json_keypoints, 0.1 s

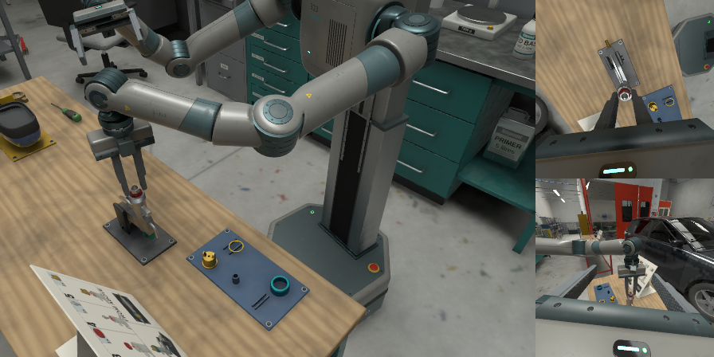R 670 -161 464, 22 96 -19, 96 -25 -15, 128. L 746 34 213, 0 0 -100, -100 7 0, 30. Base. Camera 921 822 889, -44 -61 -66, -82 58 1
{"right": {"points": [643.9, -275.8, 487.4, 599.1, -142.6, 475.6, 740.7, -179.3, 452.9]}, "left": {"points": [746.1, 34.5, 333.3, 721.4, 36.3, 213.2, 771.3, 32.6, 213.3]}, "base": [0.0, 0.0, 0.000]}

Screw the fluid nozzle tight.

{"right": {"points": [644.0, -275.8, 487.4, 599.3, -142.6, 475.6, 740.8, -179.4, 452.6]}, "left": {"points": [746.7, 34.5, 333.3, 730.5, 35.7, 213.3, 763.5, 33.3, 213.3]}, "base": [0.1, -0.1, 0.000]}
